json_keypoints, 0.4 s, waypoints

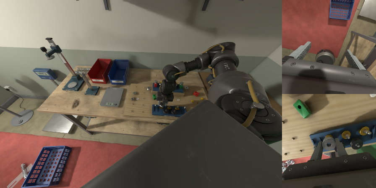R 340 -388 82, 1 0 -100, -62 -79 -1, 39. L 446 759 215, 1 0 -100, 79 -61 1, 110. Base. Head -32 52. Camera 89 -41 696, 54 -33 -78, -54 -84 -1
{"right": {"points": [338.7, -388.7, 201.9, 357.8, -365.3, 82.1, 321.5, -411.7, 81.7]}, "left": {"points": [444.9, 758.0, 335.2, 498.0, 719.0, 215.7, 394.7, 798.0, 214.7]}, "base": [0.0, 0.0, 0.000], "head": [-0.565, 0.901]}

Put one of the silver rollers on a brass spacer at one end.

{"right": {"points": [338.5, -388.9, 191.5, 354.1, -369.6, 71.7, 324.4, -407.6, 71.4]}, "left": {"points": [445.1, 758.1, 335.4, 498.2, 719.1, 215.9, 395.0, 798.2, 214.9]}}
